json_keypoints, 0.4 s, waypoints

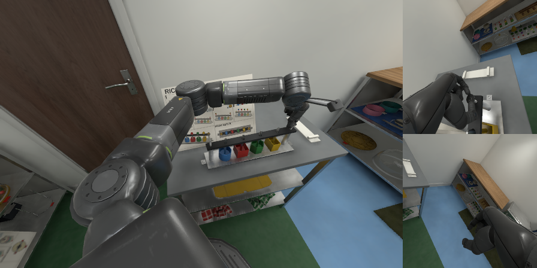R 475 -371 323, 0 0 -100, 100 0 0, 12, tips 14 28 125, 15 66 126, 6 43 74, -10 41 66, -22 39 60. L 636 164 129, 2 -2 -100, -100 -3 -2, 9, tips 18 -30 107, 18 -62 107, 6 -45 65, -10 -42 57, -22 -42 52. Base. Head 50 41. Camera 98 64 520, 42 58 -70, 76 -64 -8
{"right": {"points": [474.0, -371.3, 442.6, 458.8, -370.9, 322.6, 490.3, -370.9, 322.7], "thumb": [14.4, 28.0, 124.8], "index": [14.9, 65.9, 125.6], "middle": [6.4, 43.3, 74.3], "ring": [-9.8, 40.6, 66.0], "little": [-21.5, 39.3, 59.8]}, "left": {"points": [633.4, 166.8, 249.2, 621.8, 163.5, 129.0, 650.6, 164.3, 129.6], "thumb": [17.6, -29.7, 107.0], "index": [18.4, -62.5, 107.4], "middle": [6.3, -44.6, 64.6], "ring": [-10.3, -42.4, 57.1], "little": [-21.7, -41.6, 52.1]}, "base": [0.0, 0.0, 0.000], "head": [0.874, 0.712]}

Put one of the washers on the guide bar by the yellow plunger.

{"right": {"points": [474.1, -371.3, 442.5, 458.8, -371.0, 322.5, 490.4, -371.0, 322.6], "thumb": [14.5, 27.9, 124.8], "index": [14.8, 65.7, 125.6], "middle": [6.3, 43.3, 74.1], "little": [-21.0, 39.1, 59.1]}, "left": {"points": [636.3, 166.4, 234.9, 625.2, 163.0, 115.0, 645.2, 163.6, 114.8], "thumb": [17.2, -32.5, 104.9], "index": [19.2, -57.3, 104.6], "middle": [6.3, -44.7, 64.6], "ring": [-10.4, -42.6, 56.8], "little": [-21.2, -41.1, 52.4]}, "head": [0.872, 0.712]}
